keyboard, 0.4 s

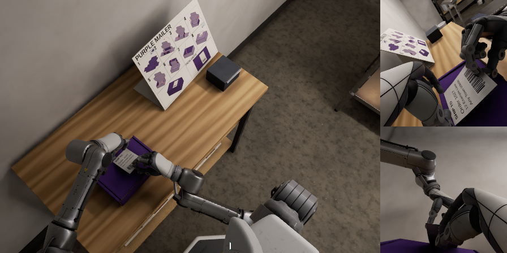R -187 1183 397, -93 35 9, -28 -85 44, 0, tips 19 44 121, 20 55 123, 7 48 68, -11 47 60. L -252 1197 451, 0 100 0, -63 0 -78, 21, tips 15 -24 122, 17 -76 124, 7 -47 80, -11 -43 71. Base. Camera 1303, 2 90 43, 100 -2 0

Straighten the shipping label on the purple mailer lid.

R> d2 f6 s2 L> d4 f23
